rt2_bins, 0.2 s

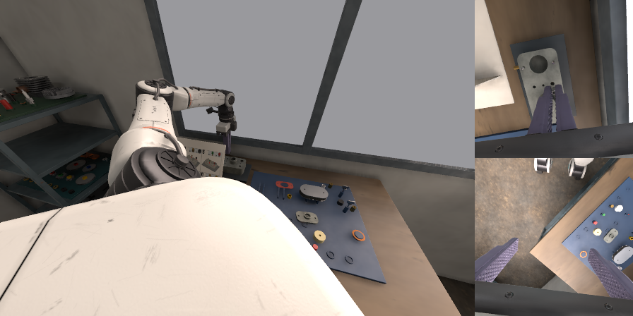R 441 5 423, 0 0 -100, 0 100 0, 128. L 281 720 118, 0 0 -100, 61 79 0, 7. Base. Head 70 38. Camera 100 81 585, 27 74 -61, 94 -34 0

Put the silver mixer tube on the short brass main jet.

0 128 128 128 128 128 128 0 128 127 124 128 128 128 246 128 128 128 128 128
